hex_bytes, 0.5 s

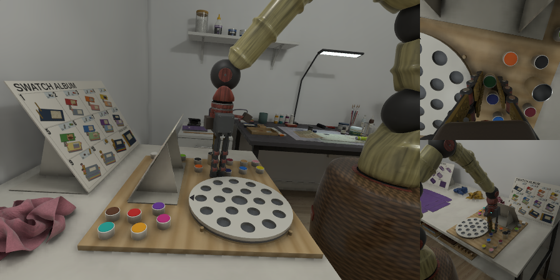R 39 258 572, -1 100 0, -25 -1 97, 27. Base. Camera 299, 2 28 96, 100 -8 0

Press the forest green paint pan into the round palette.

80180478A800800800DF3800800800
